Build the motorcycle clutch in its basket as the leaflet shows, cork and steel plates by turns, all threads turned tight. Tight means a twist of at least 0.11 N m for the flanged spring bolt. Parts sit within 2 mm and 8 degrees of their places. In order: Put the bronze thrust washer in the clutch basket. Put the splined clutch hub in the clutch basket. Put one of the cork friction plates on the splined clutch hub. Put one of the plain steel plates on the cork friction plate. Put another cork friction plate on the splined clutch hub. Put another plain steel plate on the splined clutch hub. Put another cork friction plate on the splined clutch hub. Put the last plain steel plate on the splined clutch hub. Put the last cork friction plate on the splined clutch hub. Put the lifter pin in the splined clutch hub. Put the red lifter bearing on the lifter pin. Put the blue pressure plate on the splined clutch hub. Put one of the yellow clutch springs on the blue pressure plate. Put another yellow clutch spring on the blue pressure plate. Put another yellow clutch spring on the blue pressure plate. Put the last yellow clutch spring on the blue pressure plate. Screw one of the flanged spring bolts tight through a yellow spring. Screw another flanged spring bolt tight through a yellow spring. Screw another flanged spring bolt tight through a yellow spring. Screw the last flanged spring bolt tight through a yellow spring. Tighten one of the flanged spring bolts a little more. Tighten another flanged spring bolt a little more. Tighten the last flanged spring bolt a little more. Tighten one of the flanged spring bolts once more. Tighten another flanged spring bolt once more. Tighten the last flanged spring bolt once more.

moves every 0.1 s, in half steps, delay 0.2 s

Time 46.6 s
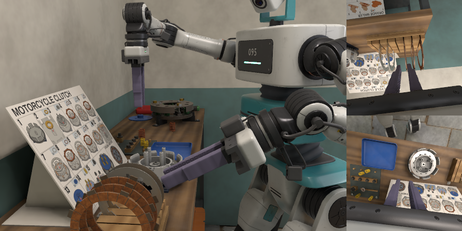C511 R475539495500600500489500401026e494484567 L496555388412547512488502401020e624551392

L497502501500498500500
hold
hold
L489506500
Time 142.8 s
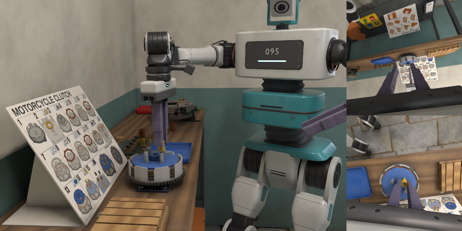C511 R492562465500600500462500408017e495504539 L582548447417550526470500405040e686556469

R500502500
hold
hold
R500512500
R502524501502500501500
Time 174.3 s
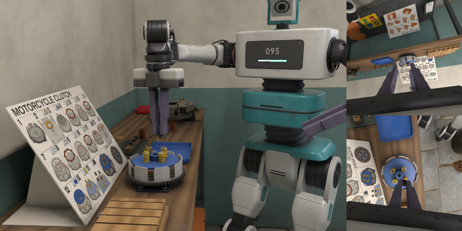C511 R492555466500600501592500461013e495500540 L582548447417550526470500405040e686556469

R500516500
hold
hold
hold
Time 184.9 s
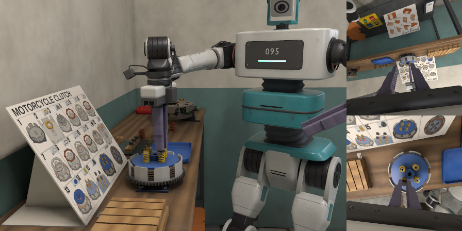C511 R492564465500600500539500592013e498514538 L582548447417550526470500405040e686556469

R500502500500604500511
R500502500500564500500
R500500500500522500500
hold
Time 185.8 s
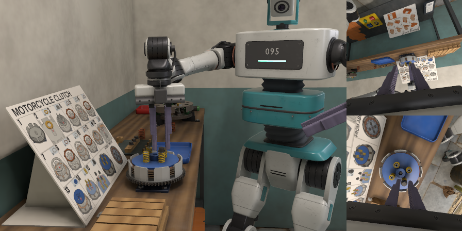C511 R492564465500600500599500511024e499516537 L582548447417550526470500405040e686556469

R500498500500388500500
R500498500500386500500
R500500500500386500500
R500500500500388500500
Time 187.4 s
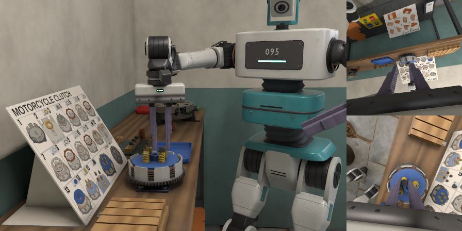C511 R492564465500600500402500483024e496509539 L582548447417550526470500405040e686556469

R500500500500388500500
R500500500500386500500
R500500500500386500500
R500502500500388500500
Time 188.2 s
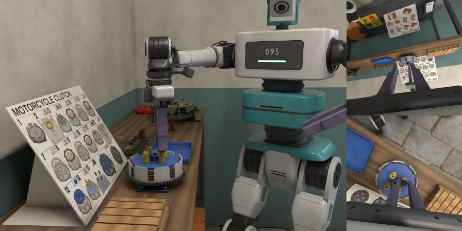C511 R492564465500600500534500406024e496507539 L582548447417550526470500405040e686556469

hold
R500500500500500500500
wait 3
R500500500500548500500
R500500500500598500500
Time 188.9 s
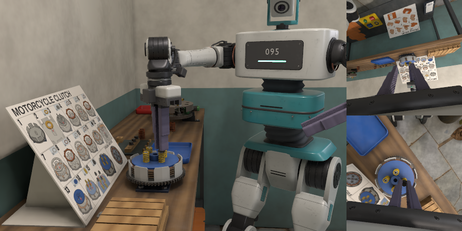C511 R492564465500600500560500420013e496507539 L582548447417550526470500405040e686556469

R500500500500612500500e502510496
R500500500500612500500
R499500502502614501500
R499500502502614501500
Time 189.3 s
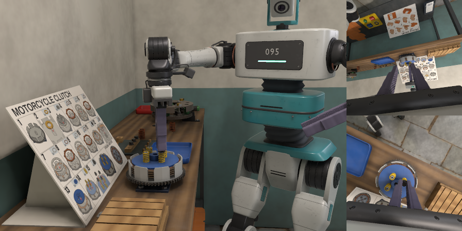C511 R492564465500600500506500400013e496508539 L582548447417550526470500405040e686556468

R499500502500614500500
R499500502500612500500
R499500502502612501500
R499500502502614501500
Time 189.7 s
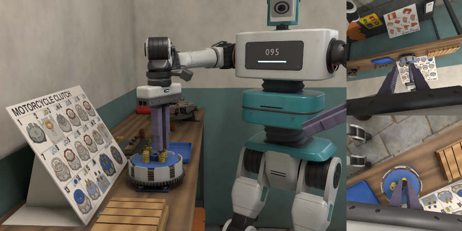C511 R492564465500600500427500432013e496509539 L582548447417550526470500405040e686556468

R499500502500614500500e502514501
R499500502500614500500
R501500503502614501500
R501500503502612501500
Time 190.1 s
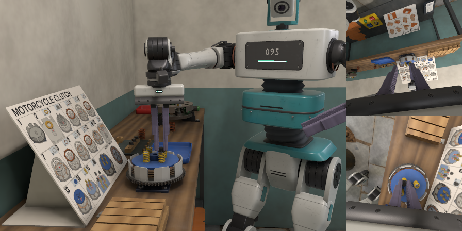C511 R492564465500600500401500512013e496510539 L582548447417550526470500405040e686556469

R501500503502612501500
R501500503502614501500
R502500501502614501500
R502500501502612501500
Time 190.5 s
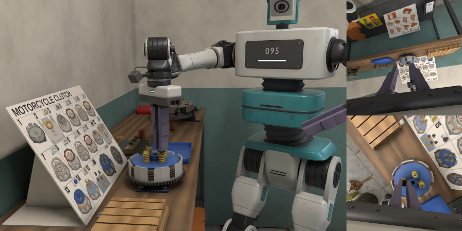C511 R492564465500600500445500583013e497512538 L582548447417550526470500405040e686556469

R502500501500612500500
R502500501500614500500
R502500501500614500500
R502500501500612500500
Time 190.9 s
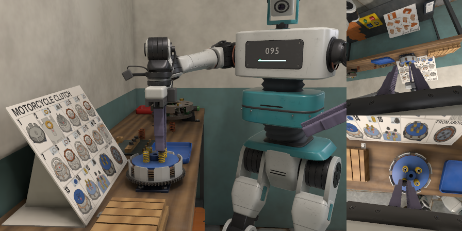C511 R492564465500600500518500598013e497513538 L582548447417550526470500405040e686556469

R501500498500612500500e507512494
R501500498500606500511
R500500500500566500500
R500500500500522500500
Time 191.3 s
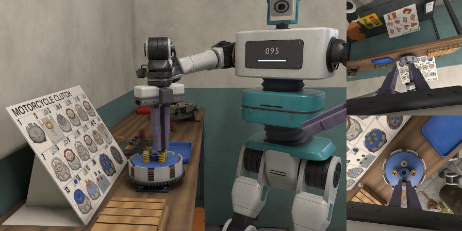C511 R492565465500600500592500540013e498515538 L582548447417550526470500405040e686556469

hold
hold
hold
hold
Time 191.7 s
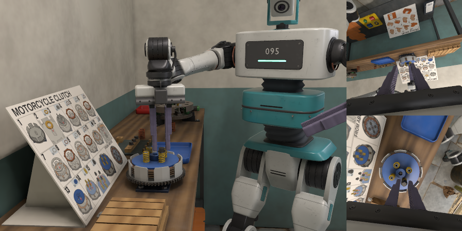C511 R492565465500600500599500512024e499516537 L582548447417550526470500405040e686556469

hold
R500498500500452500500
R500496500500404500500
R500496500500388500500
R500498500500386500500
R500500500500386500500
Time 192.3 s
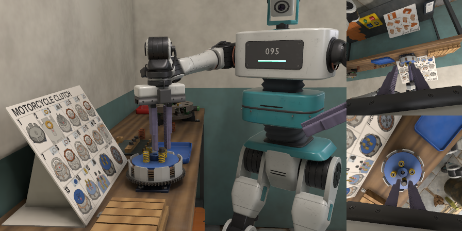C511 R492564465500600500589500546024e498515538 L582548447417550526470500405040e686556469

R500500500500386500500
R498500499500388500500
R500500500501388498500
R500500500501386498500
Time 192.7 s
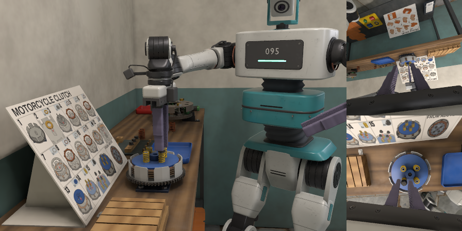C511 R492564465500600500532500595024e497513538 L582548447417550526470500405040e686556469

R500500500498386499500e497500503
R500500500498388499500
R500500500500388500500
R500498500500386500500
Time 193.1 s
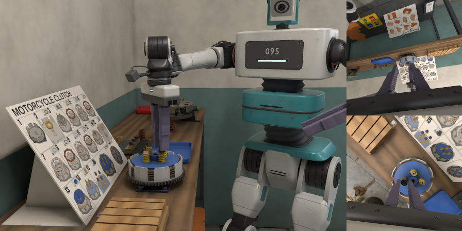C511 R492564465500600500439500579024e497511538 L582548447417550526470500405040e686556469

R500498500500386500500
R500500500500386500500
R500500500500386500500
R500500500500388500500
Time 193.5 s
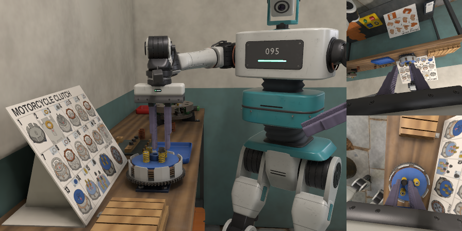C511 R492564465500600500400500504024e496510539 L582548447417550526470500405040e686556469

R500500500501388498500
R500500500501386498500
R500500500500386500500
R500500500500388500500
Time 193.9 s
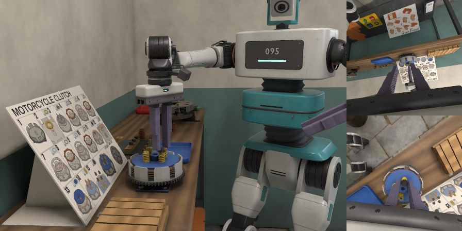C511 R492564465500600500425500434024e496508539 L582548447417550526470500405040e686556469

R500502500501388498500
R500502500501386498500
R500502500500394500476
R500500500500436500500
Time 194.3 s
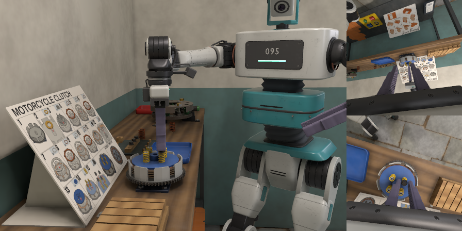C511 R492564465500600501513501401024e496507539 L582548447417550526470500405040e686556469

R500500500500478500500
hold
hold
hold
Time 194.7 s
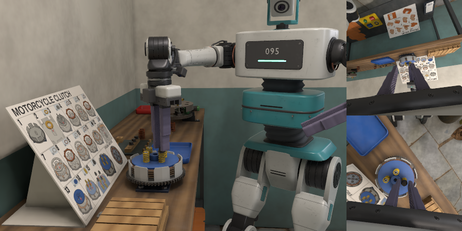C511 R492564465500600501560500420022e496506539 L582548447417550526470500405040e686556469

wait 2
R498500499500548500500e502510501
R498500499500598500500
R500500500500612500500
R500500500500612500500
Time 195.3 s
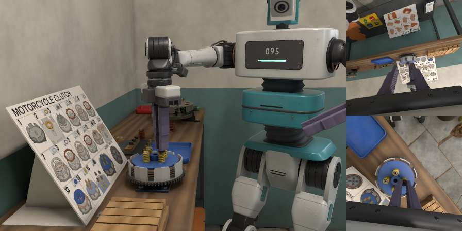C511 R492564465500600501547500412013e496507539 L582548447417550526470500405040e686556469

R499500502500614500500
R499500502499614502500
R499500502500614500500
R499500502500614500500
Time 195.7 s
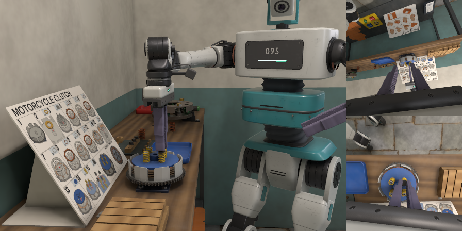C511 R492564465501600500463500407013e496508539 L582548447417550526470500405040e686556469

R499502502502612501500
R499502502502612501500
R499500502502614501500
R499500502500614500500
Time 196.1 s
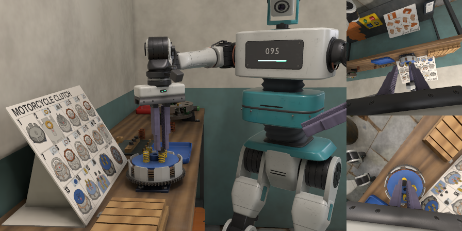C511 R492564465500600500405500468013e496509539 L582548447417550526470500405040e686556469

R499500502500614500500e502516501
R499502502502614501500
R502502501502612501500
R502502501500612500500
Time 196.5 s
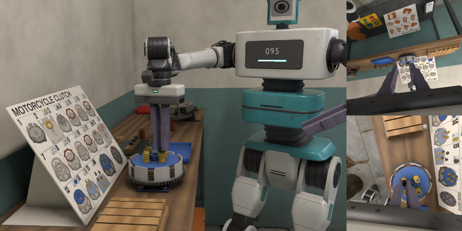C511 R492564465501600500415501552013e496511539 L582548447417550526470500405040e686556469

R502502501500614500500
R502502501502614501500
R502502501502614501500
R502502501500612500500
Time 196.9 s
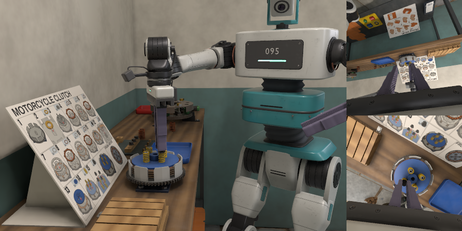C511 R492564465500600500485500599013e497513538 L582548447417550526470500405040e686556469

R500502500500612500500
R500502500500614500500
R500502500500614500500
R500502500500606500511
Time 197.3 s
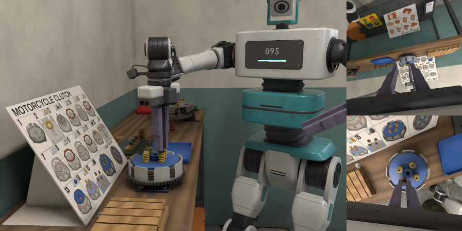C511 R492564465500600500557500582013e498514538 L582548447417550526470500405040e686556469

R501502498500564500500
R501502498500522500500
hold
R500498500
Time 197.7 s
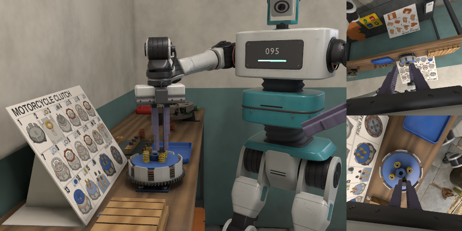C511 R492564465500600500599500513016e498516537 L582548447417550526470500405040e686556469

hold
hold
hold
R500498500500452500500
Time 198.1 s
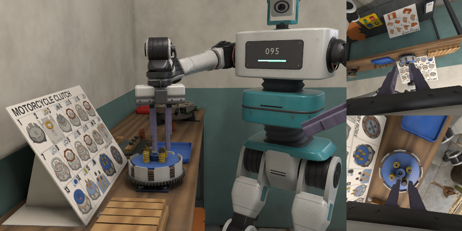C511 R492564465500600500599500512024e498516537 L582548447417550526470500405040e686556469

R500496500500402500500
R500498500500388500500
R500500500500388500500e499496497
R498500499500386500500
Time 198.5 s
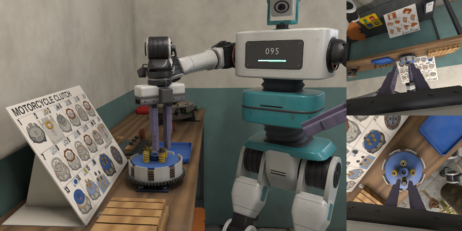C511 R492564465500600500583500556024e498515538 L582548447417550526470500405040e686556469

R500500500500386500500
R500498500500388500500
R500500500500386500500
R500500500501386498500
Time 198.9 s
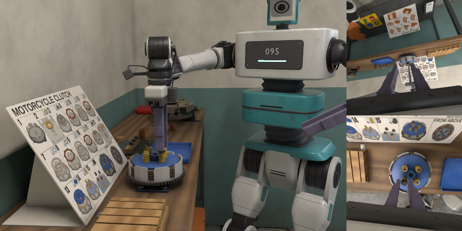C511 R492564465500600500521500598024e497513538 L582548447417550526470500405040e686556469

R500500500501388498500
R500500500498388499500
R500500500498386499500
R500500500500386500500
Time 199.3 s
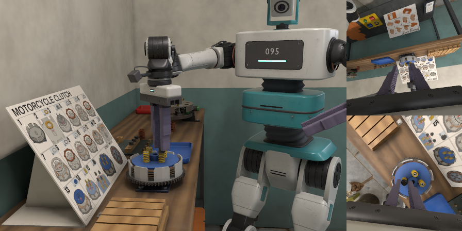C511 R492564465500600501439499579024e497511538 L582548447417550526470500405040e686556469

R500500500500386500500
R500500500500386500500
R498500499500388500500
R500500500501388498500
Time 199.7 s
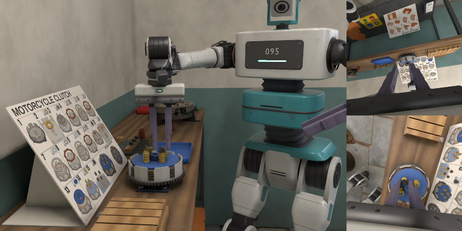C511 R492564465500600500400500493024e496509539 L582548447417550526470500405040e686556469

R500500500501386498500
R500500500500386500500
R500500500500388500500
R500500500500388500500e500502500
